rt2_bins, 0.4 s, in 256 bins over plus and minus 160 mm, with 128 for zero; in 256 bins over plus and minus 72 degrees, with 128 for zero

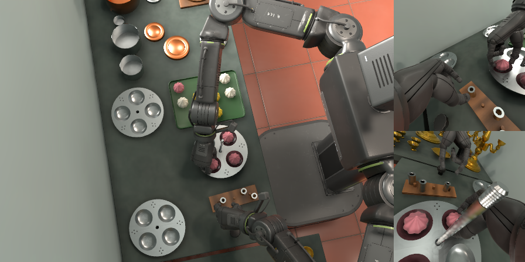R 453 3 49, -22 13 -97, 50 86 0, 22, tips 12 15 104, 13 62 105, 6 36 60, -8 34 53, -18 33 48. L 440 138 80, -7 -41 -91, -99 17 0, 17, tips 13 -19 104, 13 -60 105, 5 -37 62, -8 -34 55, -18 -33 50. Base. Camera 553 270 1402, -5 -27 -96, -98 20 0

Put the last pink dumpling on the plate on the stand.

0 133 119 142 128 128 127 171 128 126 128 127 131 128 128 128 128 128 128 129 129 128 130 128 128 126 128 129 127 201 128 128 128 128 128 128 128 128 128 128 128 128 128 128 128 128 128 128
